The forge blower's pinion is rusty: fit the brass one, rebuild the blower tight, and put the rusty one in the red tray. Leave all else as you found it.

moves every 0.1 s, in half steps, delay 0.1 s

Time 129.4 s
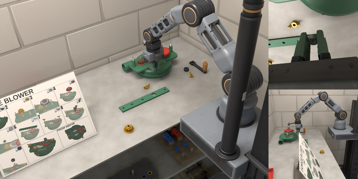C538 R512739579500600500586500550017e551636528

R506584494
R501560498
R500536500
R500524500
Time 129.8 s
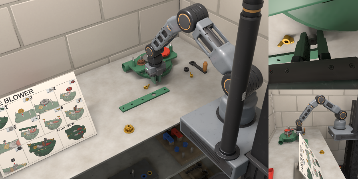C538 R513755578501600500588500547017e548643532

hold
hold
hold
R500502500500502500518
hold
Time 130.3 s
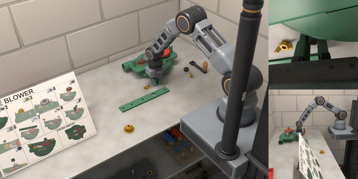C538 R513757578500600500589500546017e548644533

R500502500500500500500
hold
hold
hold
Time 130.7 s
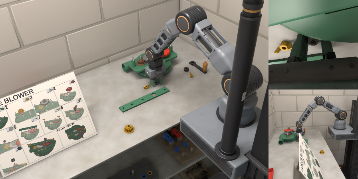C538 R513757578500600500589500546035e548644533

hold
hold
R499484502
R499460502
R502432504500500500508
